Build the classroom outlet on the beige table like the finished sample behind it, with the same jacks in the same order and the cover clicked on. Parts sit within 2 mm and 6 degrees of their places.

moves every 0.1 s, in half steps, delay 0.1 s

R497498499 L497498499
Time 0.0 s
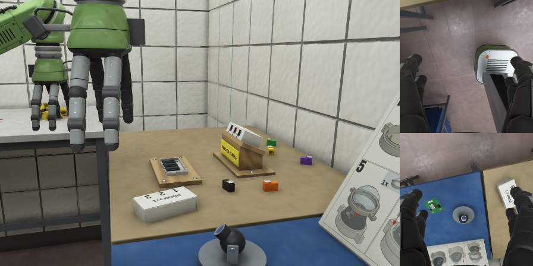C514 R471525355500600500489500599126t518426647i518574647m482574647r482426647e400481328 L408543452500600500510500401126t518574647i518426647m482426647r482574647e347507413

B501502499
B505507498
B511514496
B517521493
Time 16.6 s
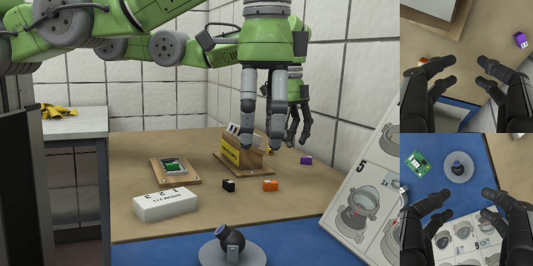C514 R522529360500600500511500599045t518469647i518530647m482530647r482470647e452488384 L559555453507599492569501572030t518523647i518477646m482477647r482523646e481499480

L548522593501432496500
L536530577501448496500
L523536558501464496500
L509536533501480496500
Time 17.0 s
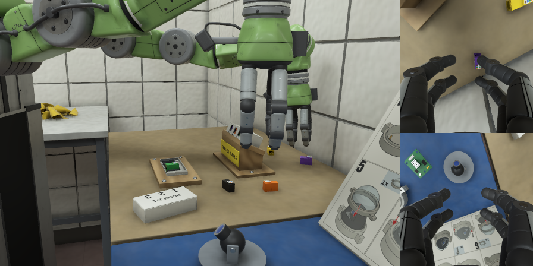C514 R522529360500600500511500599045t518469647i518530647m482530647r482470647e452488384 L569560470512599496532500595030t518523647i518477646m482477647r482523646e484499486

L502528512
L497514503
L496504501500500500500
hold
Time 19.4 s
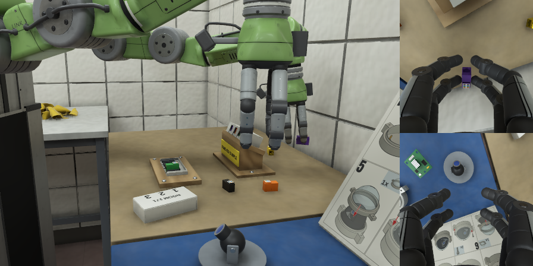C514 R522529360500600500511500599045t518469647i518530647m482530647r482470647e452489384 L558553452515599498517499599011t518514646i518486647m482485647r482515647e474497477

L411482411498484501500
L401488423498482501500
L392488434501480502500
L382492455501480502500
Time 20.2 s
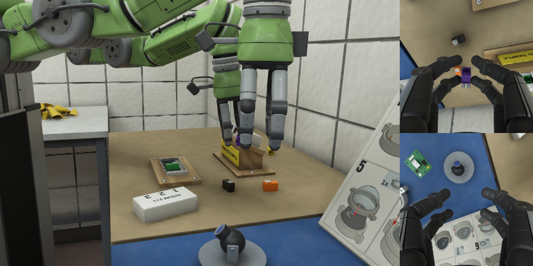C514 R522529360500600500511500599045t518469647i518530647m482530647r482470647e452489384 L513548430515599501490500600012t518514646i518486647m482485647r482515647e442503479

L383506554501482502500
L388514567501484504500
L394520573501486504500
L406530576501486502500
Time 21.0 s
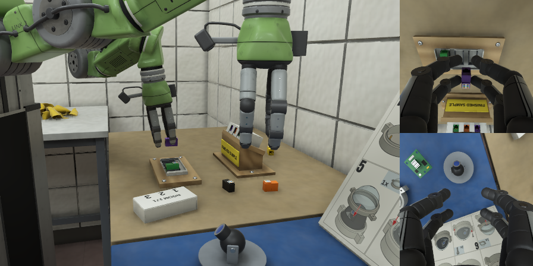C514 R522528361500600500511500599045t518469647i518530647m482530647r482470647e452489384 L475559455514599503472501596012t518514646i518486647m482485647r482514647e411511506

L495536504
L498518501m500502499r500498499
hold
hold
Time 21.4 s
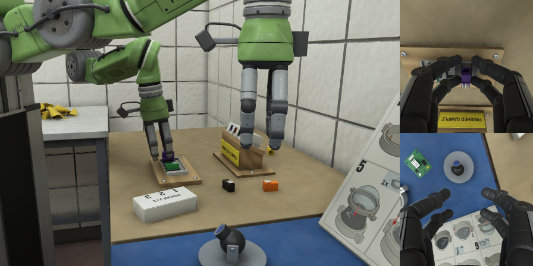C514 R522529360500600500511500599045t518469647i518530647m482530647r482470647e452489384 L474566455513599504471500596012t518514646i518486647m482485646r482514647e410513506

Lm500502500
hold
hold
L499504503
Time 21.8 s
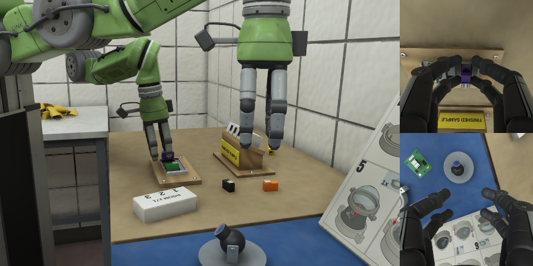C514 R522529360500600500511500599045t518469647i518530647m482530647r482470647e452489384 L474566455513599504472500596012t518514646i518486647m482485647r482514647e410513506

L498508505m500503499
L497510503
L498508501
hold
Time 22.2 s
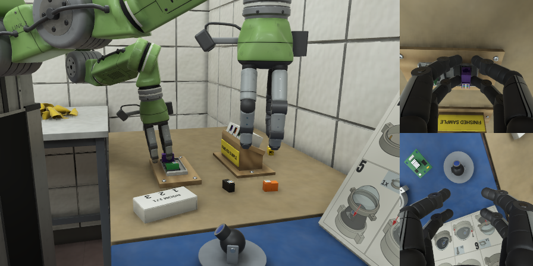C514 R522529360500600500511500599045t518469647i518530647m482530647r482470647e452489384 L474568456513599504471500596012t518514646i518486647m482486647r482514647e410514506

hold
L499500503
hold
hold
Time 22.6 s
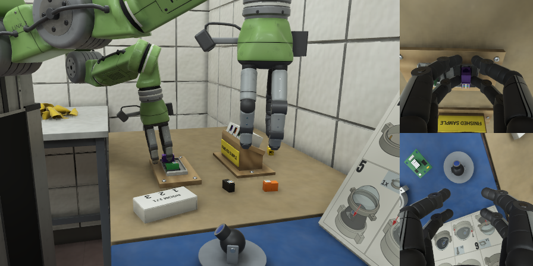C514 R522529360500600500511500599045t518469647i518530647m482530647r482470647e452489384 L474568456513599504472500596012t518514646i518486647m482486647r482514647e410514506

L498502501r500499499
L498504501
L498504501
L498504501t500503500i500497500m500499499r500502500
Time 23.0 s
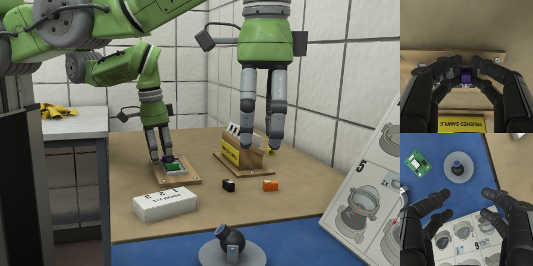C514 R522529360500600500511500599045t518469647i518530647m482530647r482470647e452489384 L474569456513599504472500596012t518514646i518486647m482486647r482514646e410514506

Lt500509500i500491500m500493499r500509500
L498498501m500491499r500510500
Lm500492500r500507500
L498494501m500496501
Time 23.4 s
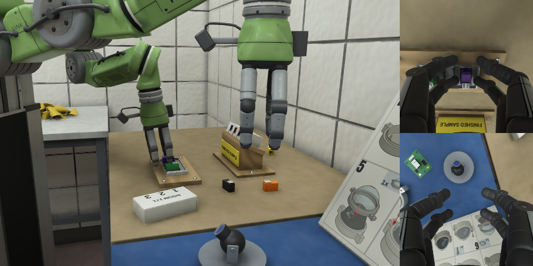C514 R522529360500600500511500599045t518469647i518530647m482530647r482470647e452489384 L474569456514599504472500596029t518523646i518478647m482478646r482521646e410514506

L499480503r500503501
R498500501 L501460502r500501501
R499512504500496500500 L514436497
R502526512501490502500 L533420492r500499500
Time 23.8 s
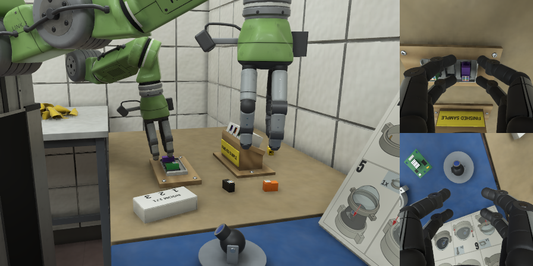C514 R522529360500600500511500599045t518469647i518530647m482530647r482470647e452489384 L475563456514599504472500596030t518523646i518477647m482477647r482524647e410513506

R510536535500470506500 L566426487
R519536559500448511500 L597438485
R524534581497430516500 L617454488
R528530592494422519500 L621466495
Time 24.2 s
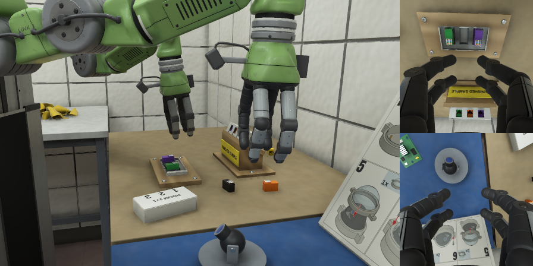C514 R525537371492600498476500597045t518469647i518530647m482530647r482470647e456490389 L494548453513599504471500596030t518523646i518477647m482477647r482523647e425508493

R528528596491418518500e537494551 L620472509
R526526597490418514500 L618476526
R524524598488418513500 L605480552
R524522598487418511500 L591480576
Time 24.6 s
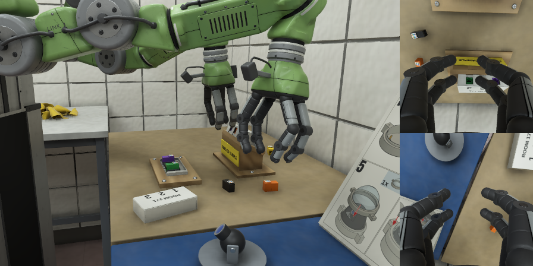C514 R531543389485598486430500572045t518469647i518530647m482530647r482470647e462489397 L516543456512599504471500596030t518523646i518477647m482477647r482523647e440505486

R524526598484418510500 L559486600
R523530596483420506500 L531490616
R522534592484422502500 L502496626
R519540584485426499500 L483498625
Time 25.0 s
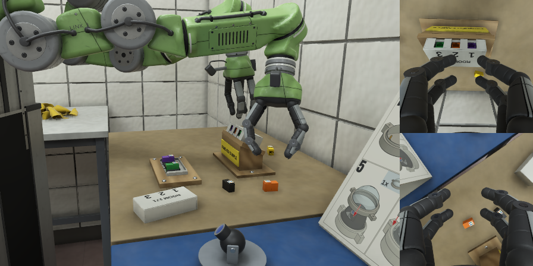C514 R537549409493594466402499520045t518469647i518530647m482530647r482470647e466489411 L528540478513599503472501596030t518523646i518477647m482477647r482523647e448504490

R512550564487442498500 L470500619
R508554540493464498500 L465502606
R504548518497482499500 L467508586
R501534504 L472514565
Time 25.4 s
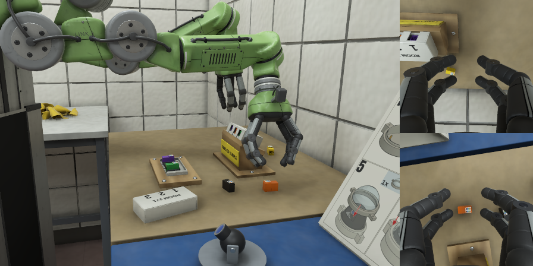C514 R540560421507591458402499482045t518469647i518530647m482530647r482470647e464496420 L522541504514599503472501596030t518523646i518477647m482477647r482523647e441507498

R499518496501500497500 L482518538
R499504496 L489518517
L493512505
hold
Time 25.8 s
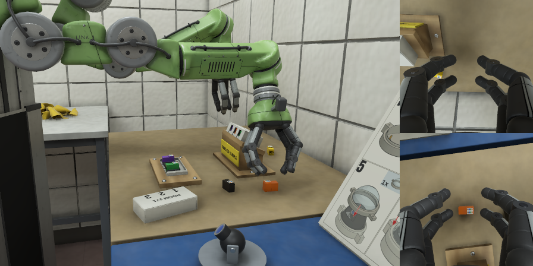C514 R541563421508591458402500482045t518469647i518530647m482530647r482470647e464498420 L519545510514599504472500596030t518523646i518477647m482477647r482523647e438509499

hold
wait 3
R499498496 L498498494
hold
hold
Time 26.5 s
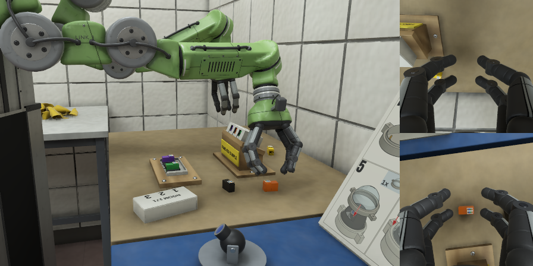C514 R541563421508591459402500482045t518469647i518530647m482530647r482470647e464498420 L519545510514599504472500596030t518523646i518477647m482477647r482523647e438509499

L497498499
hold
R497500499t500503500i500498500m500498500r500502500
R498514501t500504499i500495499m500495499r500505499
R498526501t500502500i500498500m500498500r500502500
R496530501t500505499i500493499m500493499r500507499
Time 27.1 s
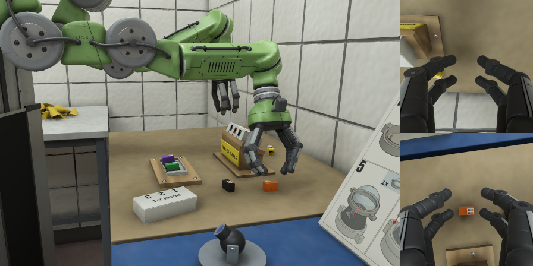C514 R541565421507591458402500482040t518472646i518528646m482528646r482472646e464499420 L519545510514599504472500596030t518523646i518477647m482477647r482523647e438509499

R498526501t500502500i500498500m500498500r500502500
R497518499t500504500i500496500m500496500r500504500e502524499 Le502498499
R497510497t500504501i500497501m500497501r500503501
R497504497t500502499i500496499m500496499r500504499
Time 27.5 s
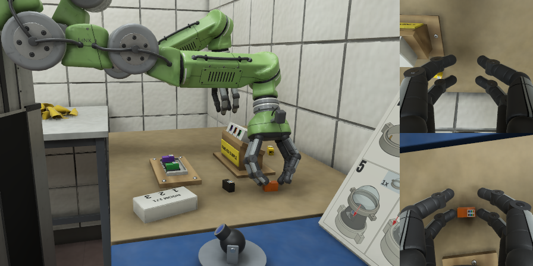C514 R541570421507591458402500482032t518476646i518524646m482524646r482476646e464503420 L519545510514599504471500596030t518523646i518477647m482477647r482523647e438509499

Rt500501500i500499500m500499500r500501500
Rt500503499i500496499m500495499r500505499
R497496499t500508498i500489497m500488497r500512497
R496484499500502500500t500513496i500482494m500481493r500519493
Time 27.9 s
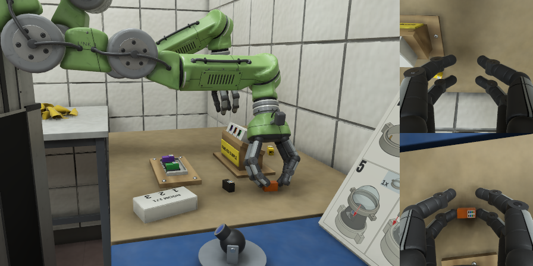C514 R541570421508591459402500482025t518479646i518520646m482522646r482478646e464503420 L519545510514599504472500596030t518523646i518477647m482477647r482523647e438509499

R491468499500508500500t500498501i500504501m500500501r500500501
R473460501500532500500
R453462504500556500500t500492503
R439470507500574500500
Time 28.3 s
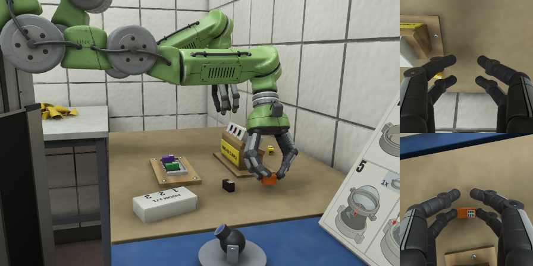C514 R537564422501591458400500497023t518480646i518519646m482523647r482477647e464499420 L519545510514599504472500596030t518523646i518477647m482477647r482523647e438509499

R433478509501584502500m500499499r500501499
R430484512501588502500r500502499
R431488514501590502500m500498499e500498489 Le502498499
R431492516499590503500e495498485
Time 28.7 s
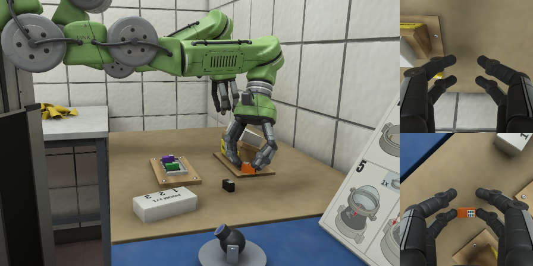C514 R525560424481591463412500547027t518479647i518522646m482523647r482477647e464497420 L519545510514599504472500596030t518523646i518477647m482477647r482523647e438509499

R435492519499590503500r500502499e489496481 Le503504501
R435492521501590502500e479494478 Le504508501
R434496523501590502500m500497499
R435496527501590502500
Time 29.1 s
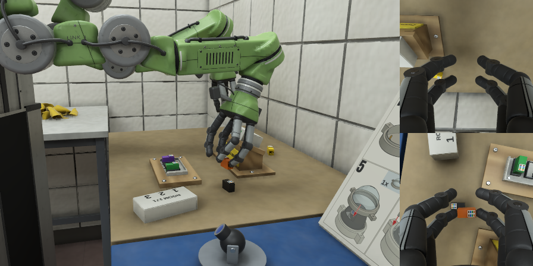C514 R509558429461591486466500594027t518479647i518522646m482523647r482478646e458497414 L519545510514599504472500596030t518523646i518477647m482477647r482523647e439509499

R436498529501588502500
R437496533501588502500r500503499
R438496535501590502500r500503500
R439498538501590502500e419554474
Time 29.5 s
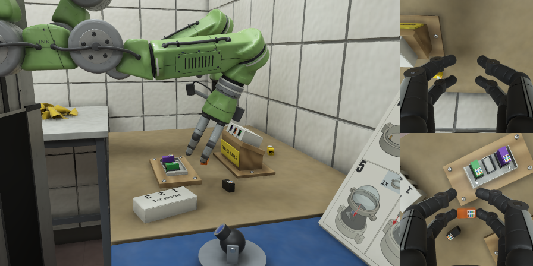C514 R496558437461591512529500596027t518479647i518522646m482522646r482478646e444504409 L519545510513599504472500596030t518523646i518477647m482477647r482523647e439509499

R443500542503588501500
R446504545503584501500m500497499
R448504544501580502500r500503499e419570482 Le502498499
R455510539501570502500r500504499
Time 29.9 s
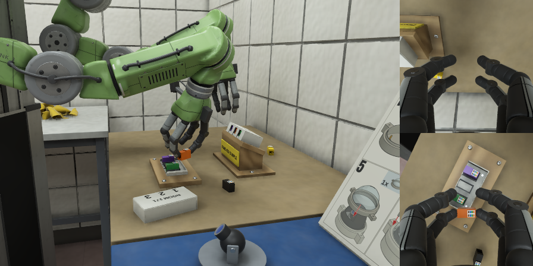C514 R485558447475591533580499560027t518479647i518522646m482522646r482478647e426520404 L519545510514599504472500596030t518523646i518477647m482477647r482523647e439510499

R465514534503556501500m500497500
R479520520503534501500
R493522509503516501500m500496500
R499516503
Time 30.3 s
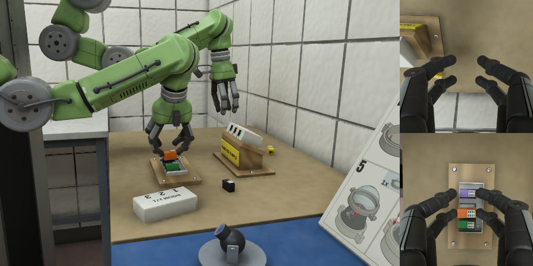C514 R479562453488591540595500530027t518479647i518522646m482522647r482478647e417527402 L519545510514599504472500596030t518523646i518477647m482477647r482523647e439510499

R497506499500502500500m500496499
R497498499
hold
hold
